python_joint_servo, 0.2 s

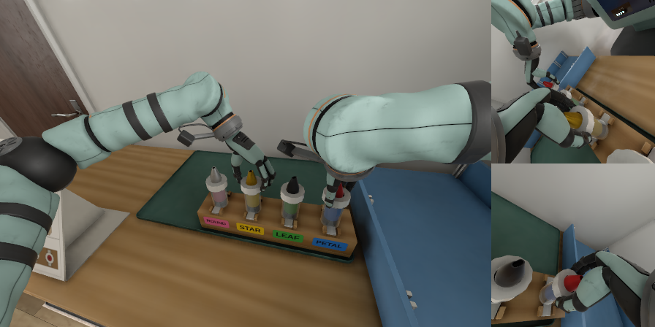R joints 131 50 -91 110 124 -117 157, 513 -76 1009, 0 1 -100, 83 -55 0, 44, tips 12 10 105, 18 67 105, 3 67 105. L joints 105 62 -69 90 157 -90 -26, 518 100 1010, 0 0 -100, 23 97 0, 44, tips 14 -11 105, 18 -68 105, 3 -67 105. Torso joints 150. Base. Head 14 21. Camera 221 24 1277, 79 23 -57, 24 -97 -6
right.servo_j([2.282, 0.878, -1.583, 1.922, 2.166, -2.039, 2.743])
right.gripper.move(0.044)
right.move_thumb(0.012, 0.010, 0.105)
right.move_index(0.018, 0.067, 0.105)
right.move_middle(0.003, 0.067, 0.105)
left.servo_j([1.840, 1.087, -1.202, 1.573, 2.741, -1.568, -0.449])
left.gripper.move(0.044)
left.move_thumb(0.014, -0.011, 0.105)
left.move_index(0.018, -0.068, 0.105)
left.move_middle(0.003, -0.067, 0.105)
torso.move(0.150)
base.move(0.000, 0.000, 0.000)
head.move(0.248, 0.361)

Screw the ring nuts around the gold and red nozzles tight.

right.servo_j([2.227, 0.913, -1.505, 1.958, 2.110, -2.036, 2.619])
right.gripper.move(0.046)
right.move_thumb(0.012, 0.010, 0.104)
right.move_index(0.018, 0.068, 0.105)
right.move_middle(0.003, 0.068, 0.105)
left.servo_j([1.854, 1.130, -1.215, 1.639, 2.662, -1.463, -0.349])
left.gripper.move(0.046)
left.move_thumb(0.014, -0.010, 0.105)
left.move_index(0.017, -0.069, 0.105)
left.move_middle(0.003, -0.068, 0.105)
torso.move(0.147)
head.move(0.247, 0.359)
